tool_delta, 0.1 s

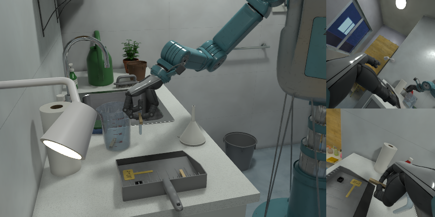R -72 337 769, -3 94 -33, -99 -7 -11, 0, tips 18 35 106, 19 54 108, 7 45 63. L 479 272 642, -92 0 39, 38 25 89, 96, tips 15 12 123, 21 -106 124, 4 -106 125. Camera 460, 0 36 93, 100 1 0

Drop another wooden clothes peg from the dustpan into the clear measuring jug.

R475533463494500508501t501505498i501495498m500500500 L500500500
